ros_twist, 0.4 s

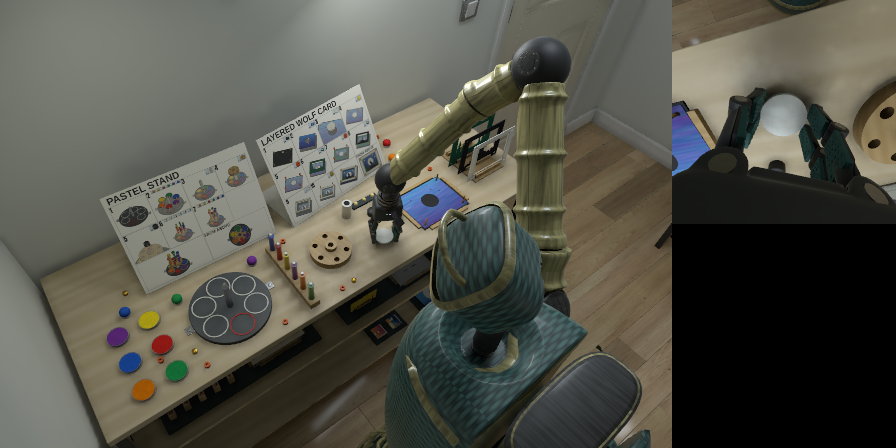R 569 -256 34, 0 0 -100, 54 84 0, 56. Base. Camera -134 490 1257, 51 -41 -76, -62 -79 0

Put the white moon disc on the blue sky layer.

twist: {linear: {x: 0.027, y: -0.219, z: 0.110}, angular: {x: 0.00, y: 0.00, z: 0.00}}
gripper: {position: 0.050}
cmd_vel: {linear: {x: 0.000, y: 0.000}, angular: {z: 0.000}}
